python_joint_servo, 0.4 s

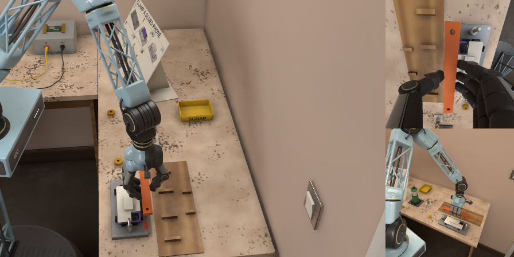R joints -31 34 -45 127 45 36 121, 568 -61 946, 1 1 -100, -98 -20 -1, 23, tips 0 -23 175, 30 22 178, 0 23 177, -30 23 177. Torso joints 544. Camera 750 -1173 2114, -3 77 -64, 100 7 4
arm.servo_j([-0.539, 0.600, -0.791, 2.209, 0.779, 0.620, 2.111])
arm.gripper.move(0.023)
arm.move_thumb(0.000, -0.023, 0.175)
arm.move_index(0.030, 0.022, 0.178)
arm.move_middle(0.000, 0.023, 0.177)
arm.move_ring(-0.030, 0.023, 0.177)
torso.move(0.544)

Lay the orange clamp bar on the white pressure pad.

arm.servo_j([-0.521, 0.574, -0.801, 2.261, 0.767, 0.596, 2.066])
arm.gripper.move(0.008)
arm.move_thumb(0.000, -0.007, 0.168)
arm.move_index(0.030, 0.012, 0.174)
arm.move_middle(0.000, 0.014, 0.174)
arm.move_ring(-0.030, 0.013, 0.174)
